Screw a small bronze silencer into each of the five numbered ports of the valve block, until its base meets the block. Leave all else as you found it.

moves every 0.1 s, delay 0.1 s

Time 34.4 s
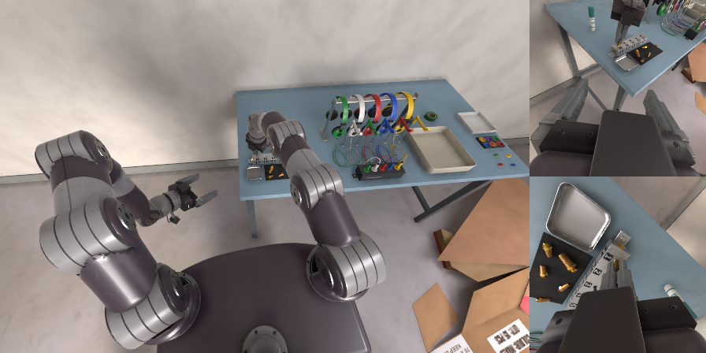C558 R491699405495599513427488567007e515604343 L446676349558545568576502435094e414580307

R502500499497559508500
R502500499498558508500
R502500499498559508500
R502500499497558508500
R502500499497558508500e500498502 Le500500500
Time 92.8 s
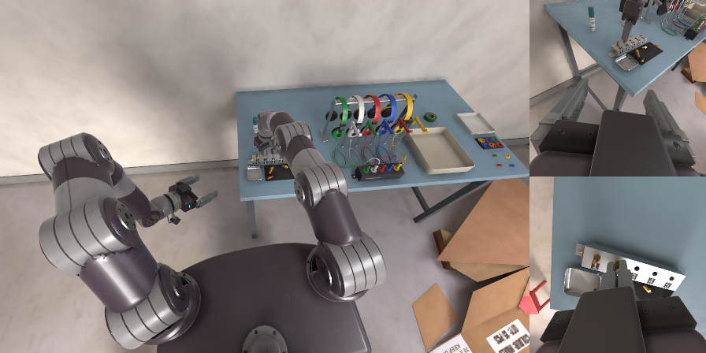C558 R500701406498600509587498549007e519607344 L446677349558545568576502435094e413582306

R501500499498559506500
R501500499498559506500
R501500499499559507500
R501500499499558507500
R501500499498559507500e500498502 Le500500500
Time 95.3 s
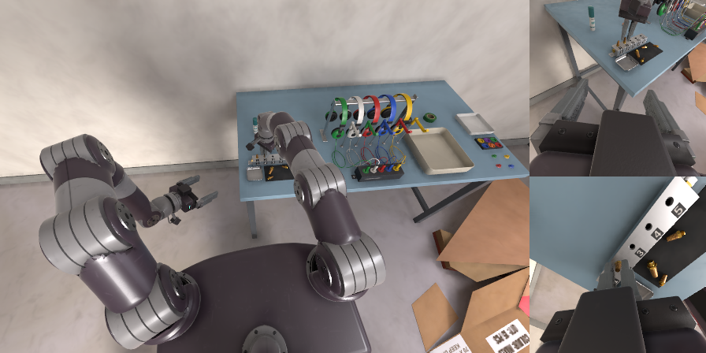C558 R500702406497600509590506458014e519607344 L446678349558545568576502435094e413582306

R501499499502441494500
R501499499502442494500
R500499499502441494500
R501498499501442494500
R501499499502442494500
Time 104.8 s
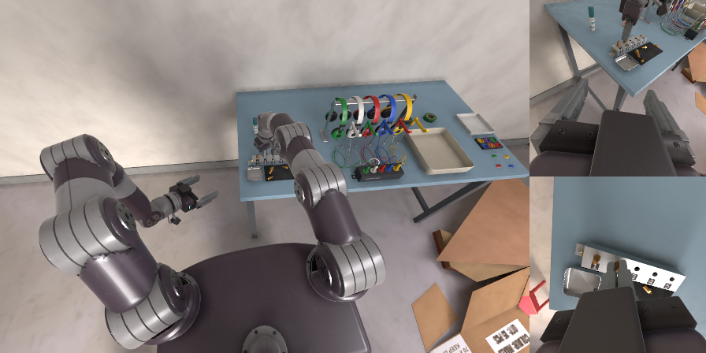C558 R500702406497600509592499539007e519608344 L446678349558545568576502435094e414582307

R501500499498559506500
R501500499498559506500
R501500499499559506500
R501500499499558507500
R501500499499559507500
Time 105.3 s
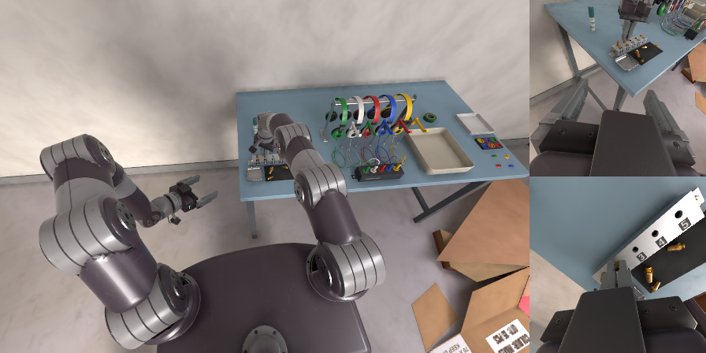C558 R500702406498600509584507447007e519608344 L446678349558545568576502435094e414582307

R501500499498559507500
R501500499498559506500
R501500499499559506500
R501500499499558506500
R501500499499558506500
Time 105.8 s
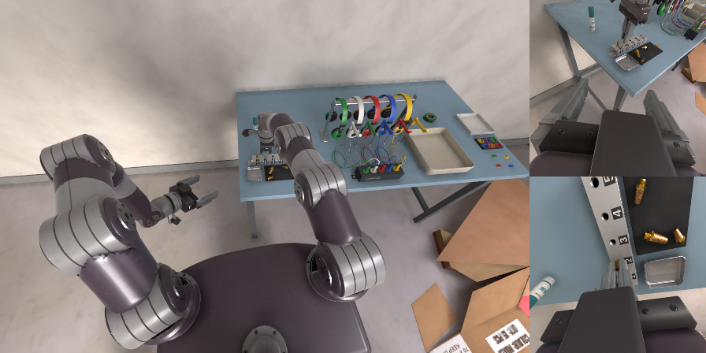C558 R500702406497600509483508402007e519608344 L446678349558545568576502435094e414582307

R501500499499558506500
R501500499499559506500
R501500499499552505510
R501500499500512501507
R501500499501468497500
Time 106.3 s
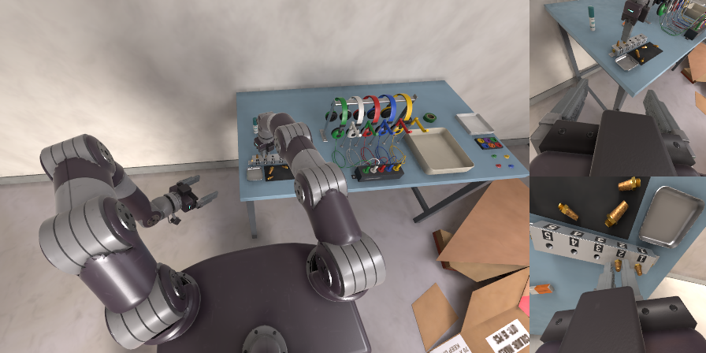C558 R500703406497600509414502448017e519608344 L446678349558545568576502435094e414582307

R501498499502445495500
R501498499502441494500
R500499499502441494500
R500499499502442494500
R501499499502442494500
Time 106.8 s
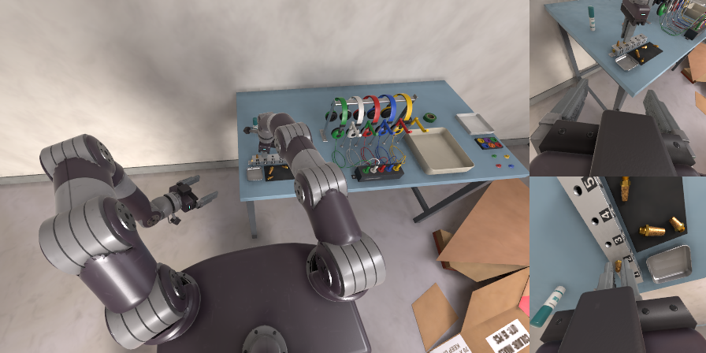C558 R500703406497600509505510401014e519608344 L446678349558545568576502435094e413582306

R501499499502441494500
R501499499501441494500
R501498499501441494500
R500499499502441494500
R500499499502442494500
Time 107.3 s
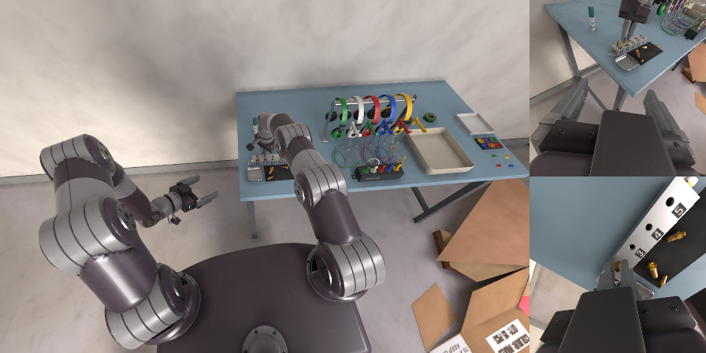C558 R500703406497600509585507449014e519608344 L446678349558545568576502435094e413582306

R501499498502442494500
R501499499501441494500
R501499499501441494500
R501499499502442494500
R501499499502442495500
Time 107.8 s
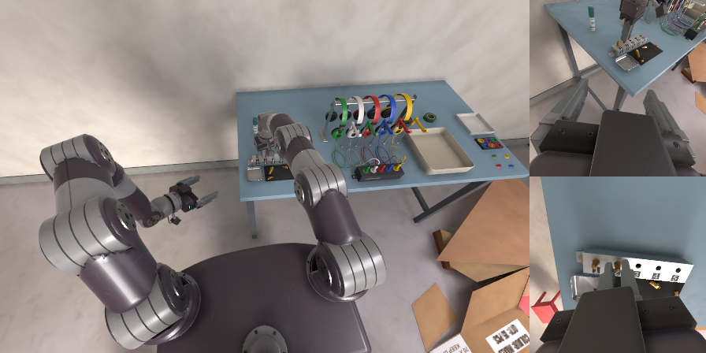C558 R500703406497600509587498550014e519608344 L446678349558545568576502435094e413582306

R500499499502441494500
R501499499502441494500
R501499498502441494500
R501499499502441494500
R500499499502442494500
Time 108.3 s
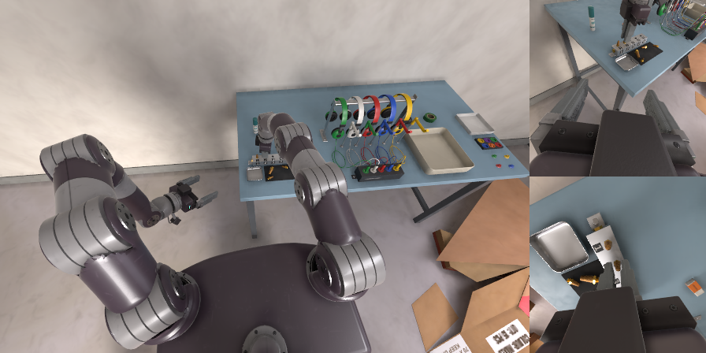C558 R500703406497600509497491600014e520608344 L446678349558545568576502435094e413582306

R500499499502442494500
R501499499502441494500
R501499499502441494500
R501499499502442494500
R500499499502442494500
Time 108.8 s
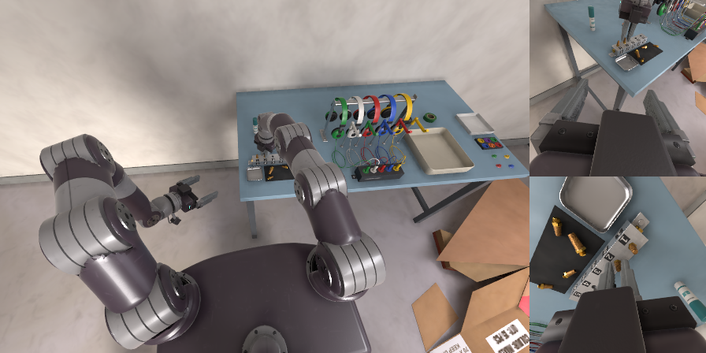C558 R500703406497600509407494536014e519608344 L446678349558545568576502435094e413582306

R501499499502445495500
R501499499501465497500
R501498499500486499500
hold
hold
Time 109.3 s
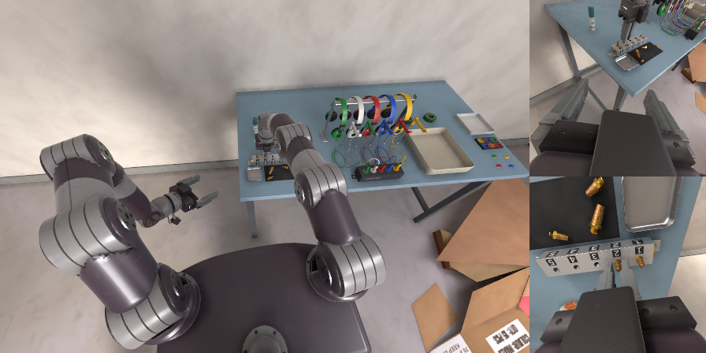C558 R500703406497600509401499483014e519608344 L446678349558545568576502435094e413582306

R501500498500524502486
R501500498499548505500
R501499499498559506500
R501499499498559506500
R501499499498559506500
